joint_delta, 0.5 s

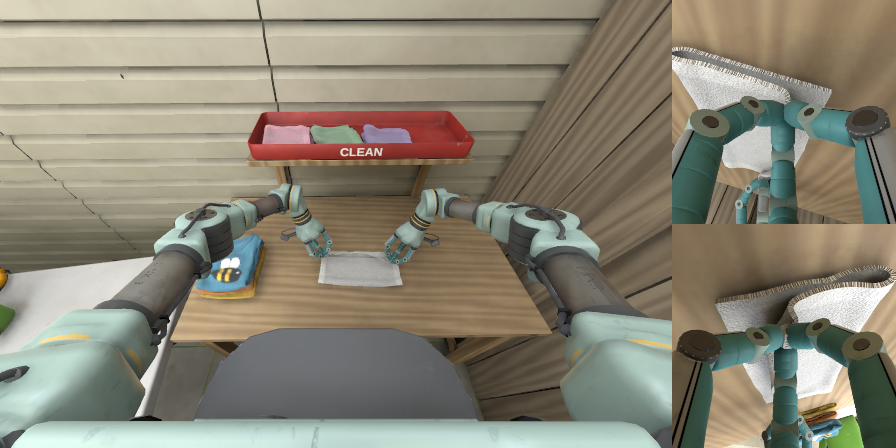R joints 72 30 -104 55 -84 79 30, 540 -200 36, -22 37 -90, -74 54 40, 3, tips 0 -8 142, 8 5 143, -8 6 143. L joints 68 11 -94 43 -95 83 38, 560 47 37, -23 -37 -90, 75 53 -41, 0, tips 0 8 143, 6 -4 143, -5 -4 142. Torso joints 426. Base. Head 0 48. Camera 107 -1 699, 66 0 -75, 0 -100 0

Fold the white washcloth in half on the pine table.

R500484499462506521473513t500516490i476485481m523485482 L503494500485502507489504t500489495i484510488m514509490 B500500500
